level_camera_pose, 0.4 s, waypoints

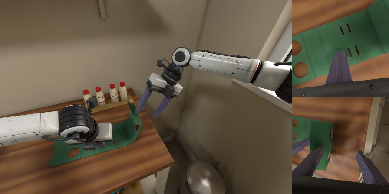R 6 398 395, -46 88 -15, 83 48 27, 83. L -176 474 301, -4 93 37, 99 0 11, 0. Base. Camera 1352, 0 62 78, 100 0 0
R502600349454588485583548527083 L456618325496593537599500511000 B500500500

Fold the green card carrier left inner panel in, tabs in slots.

R487603344453587485583549527083 L456621325496593536599500511000
